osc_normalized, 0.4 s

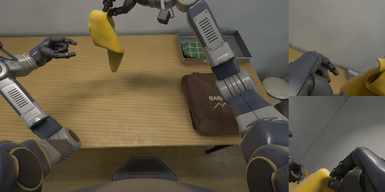R 558 113 1229, 16 73 -67, 14 65 74, 0, tips 18 36 124, 22 52 126, 5 49 127, -13 47 122, -27 49 109. L 526 276 1099, 15 -97 -20, -99 -14 -4, 24, tips 15 -20 124, 15 -74 125, 6 -43 75, -10 -40 66, -21 -39 60. Base. Head 0 60. Camera 101 1 1480, 49 0 -87, 0 -100 0

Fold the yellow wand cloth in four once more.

[0.000, 0.000, 0.000, 0.000, 0.000, 0.000, 1.00, 0.000, 0.000, 0.000, 0.000, 0.000, 0.000, 0.000, 0.000, 0.000, 0.000, 0.000, 0.000, 0.000, 0.000, 0.000, 0.005, -0.189, 0.201, -0.082, -0.018, -0.083, 0.50, 0.000, 0.000, 0.000, 0.000, 0.000, 0.000, 0.000, 0.000, 0.000, 0.000, 0.000, 0.000, 0.000, 0.000, 0.000, 0.000, 0.000, 0.000, 0.000, 0.000]
